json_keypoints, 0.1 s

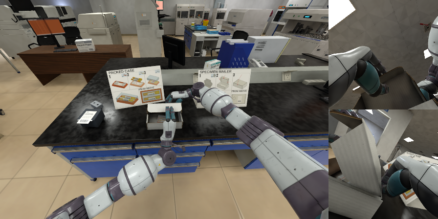R 852 -103 57, -3 51 -86, 10 86 51, 0, tips 21 50 153, 30 65 155, 6 63 154. L 685 -84 167, 98 -8 15, 15 -2 -99, 27, tips 18 -23 153, 30 -71 157, 6 -71 155. Base. Camera 197 -7 623, 74 -7 -67, -9 -100 0
{"right": {"points": [855.4, -164.3, 160.6, 850.7, -111.6, 52.4, 852.8, -94.5, 62.5], "thumb": [20.7, 50.3, 153.2], "index": [29.8, 64.9, 155.3], "middle": [6.0, 63.4, 154.2]}, "left": {"points": [566.7, -74.0, 148.1, 688.5, -84.0, 143.2, 681.3, -83.2, 190.0], "thumb": [17.8, -23.3, 153.3], "index": [30.0, -71.0, 156.8], "middle": [6.1, -71.1, 155.2]}, "base": [0.0, 0.0, 0.000]}

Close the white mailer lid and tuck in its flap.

{"right": {"points": [854.3, -164.1, 159.0, 849.6, -111.5, 50.8, 851.5, -94.4, 60.9], "thumb": [21.7, 52.9, 152.6], "index": [29.8, 61.8, 154.5], "middle": [6.0, 63.2, 154.0]}, "left": {"points": [566.7, -73.0, 152.6, 687.3, -83.1, 135.5, 685.0, -82.3, 181.8], "thumb": [17.8, -23.3, 154.3], "index": [29.9, -69.3, 156.6], "middle": [6.1, -70.1, 155.2]}, "base": [-0.2, -0.1, 0.000]}
